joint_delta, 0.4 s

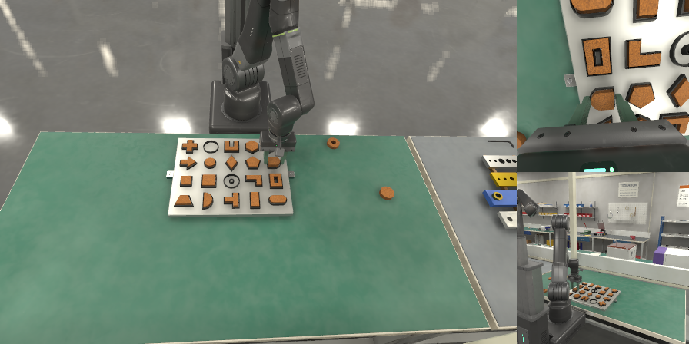R joints -31 27 119 0 35 31, 362 102 40, 0 0 -100, -1 -100 0, 46. Torso joints 421. Base. Camera 1004 -47 853, -59 9 -80, 6 100 7

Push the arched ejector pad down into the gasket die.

R499486497500517501500
